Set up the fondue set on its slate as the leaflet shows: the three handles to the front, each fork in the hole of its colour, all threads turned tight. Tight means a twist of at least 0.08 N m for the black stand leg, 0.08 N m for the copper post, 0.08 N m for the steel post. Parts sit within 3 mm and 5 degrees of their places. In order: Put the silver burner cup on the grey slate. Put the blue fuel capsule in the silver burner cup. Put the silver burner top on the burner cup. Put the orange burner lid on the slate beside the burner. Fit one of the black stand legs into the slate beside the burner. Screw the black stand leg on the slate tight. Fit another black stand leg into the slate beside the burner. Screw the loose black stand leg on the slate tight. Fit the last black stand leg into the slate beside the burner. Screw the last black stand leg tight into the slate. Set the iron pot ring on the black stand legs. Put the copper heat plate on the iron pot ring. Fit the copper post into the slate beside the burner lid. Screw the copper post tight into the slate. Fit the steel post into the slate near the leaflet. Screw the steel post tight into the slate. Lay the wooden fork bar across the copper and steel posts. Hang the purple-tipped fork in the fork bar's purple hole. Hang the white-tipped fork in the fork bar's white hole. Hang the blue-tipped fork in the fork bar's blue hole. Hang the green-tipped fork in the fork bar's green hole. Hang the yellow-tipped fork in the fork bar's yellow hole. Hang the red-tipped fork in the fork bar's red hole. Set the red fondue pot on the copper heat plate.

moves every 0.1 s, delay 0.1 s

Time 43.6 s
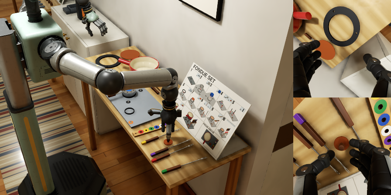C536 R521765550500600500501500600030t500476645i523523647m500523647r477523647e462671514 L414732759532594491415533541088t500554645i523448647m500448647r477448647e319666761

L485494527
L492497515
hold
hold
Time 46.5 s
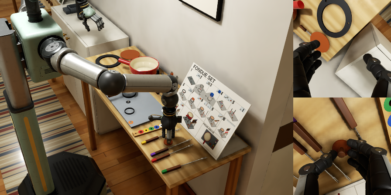C536 R522774550500600500501500600020t500481645i523518647m500518647r477518647e464673516 L409729769532594491415533541088t500554645i523448647m500448647r477448647e315668759

Rt500506500i500495500m500495500r500494500
Rt500502500i500495500m500495500
Rt500503498i500499499m500498499r500499499
Rt500506497i500499499m500496498r500498499
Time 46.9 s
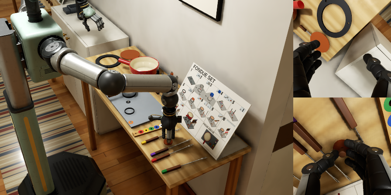C536 R522773550500600500501500600012t500485646i523513647m500515647r477511647e464673516 L409729769533594491415533541088t500554645i523448647m500448647r477448647e315668759

Rt500510495i500498498m500495497r500497498
Rm500494498
R499500499t500508497i500497499m500493498r500497499
R499496499m500491498
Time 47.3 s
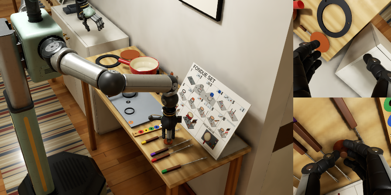C536 R522773550500600500501500600011t500488644i523511645m500516647r477509645e464673516 L409729769532594491415533541088t500554645i523448647m500448647r477448647e315668759

R499490500t500506498m500491497
R498482502m500490496
R494477507500497500500
R480482522500490500500
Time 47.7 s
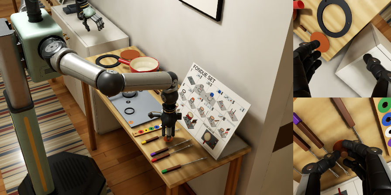C536 R522768550500600501500499600011t500488644i523509645m500517647r477507645e463672515 L409729769532594491415533541088t500554645i523448647m500448647r477448647e315668759

R466489538500482500500
R459494546500475500500
R457496549500470500500e506493507
R457498550500468501500e512489514
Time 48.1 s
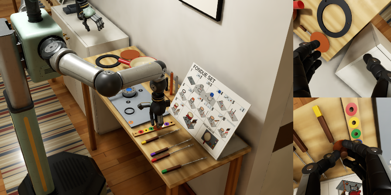C536 R507763566500600500470500596011t500488644i523509645m500517647r477507645e461672513 L409729769533594491415533541088t500554645i523448647m500448647r477448647e315668759

R458499549500469501500 Le500497500
R457499549500469500500
R456499549501469500500
R459501546501474501500
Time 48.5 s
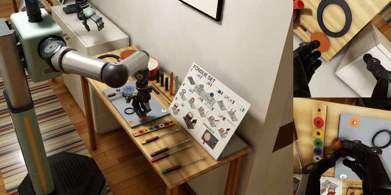C536 R488762588500600500430500571011t500488644i523509645m500517647r477507645e467667521 L409729769532594491415533541088t500554645i523448647m500448647r477448647e315668759

R462502543500480501500
R470506533501488500500
R480508522501495500500e512496524
R490506509m500489496e506496513
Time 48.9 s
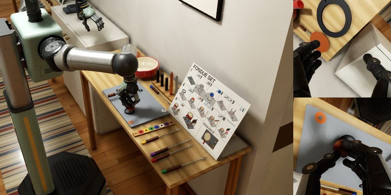C536 R475763603500600500414500552011t500488644i523509645m500517647r477507645e476664535 L409729769532594491415533541088t500554645i523448647m500448647r477448647e315668759

R497503502
hold
hold
hold
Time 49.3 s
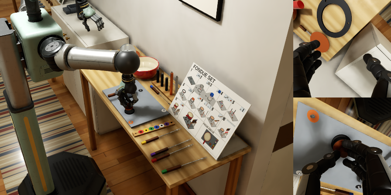C536 R472764606500600500414500551011t500488644i523509645m500516647r477507645e478664539 L409729769533594491415533541088t500554645i523448647m500448647r477448647e314668759

hold
R500500499
R501500499
hold
Rt500505499
hold
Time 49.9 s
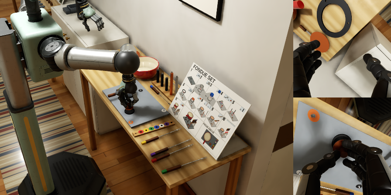C536 R473764606500600500414500551011t500488644i523509645m500516647r477507645e478664539 L409729769533594491415533541088t500554645i523448647m500448647r477448647e314668759

hold
R499502499500500501500
R500503498501500503500
R500504497502500504500
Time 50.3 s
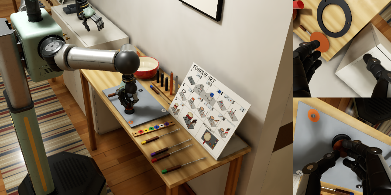C536 R473764606500600500414499551011t500487645i523509645m500516647r477507645e478664539 L409729769533594491415533541088t500554645i523448647m500448647r477448647e314668759

R500505497502500504500
R500505497502500504500
R501504498502500503500
R500504498501500503500
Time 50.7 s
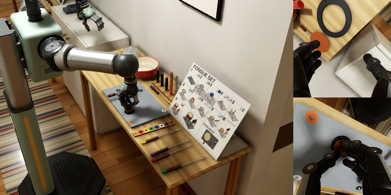C536 R473766605494600503414493551011t500487645i523509645m500516647r477507645e477665536 L409729769533594491415533541088t500554645i523448647m500448647r477448647e314668759

R500505499501500502500
R500506499501500501500
R499507498t500506498i500499500m500488496r500499500
R499507499
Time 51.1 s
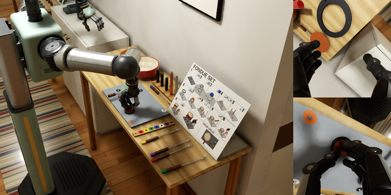C536 R473768605490599505415489551011t500487645i523509645m500516647r477507645e476667535 L409729769533594491415533541088t500554645i523448647m500448647r477448647e314668759

R500507499500500500500
R499500499
hold
hold
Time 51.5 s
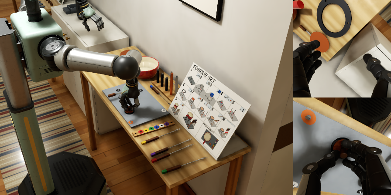C536 R473769605490599504415489551011t500487645i523508645m500516647r477506645e476667535 L409729769533594491415533541088t500554645i523448647m500448647r477448647e314668759

R500501499
hold
hold
R500499499500500498500
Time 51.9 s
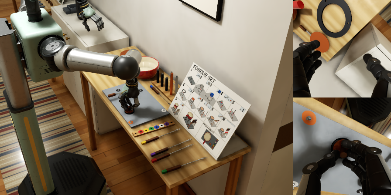C536 R473769605490599505415489551011t500487645i523508645m500516647r477506645e476667535 L409729769533594491415533541088t500554645i523448647m500448647r477448647e314668759

R499498500501500495500
R498498500501500492500
R498499500501500491500
R499499500500500494500
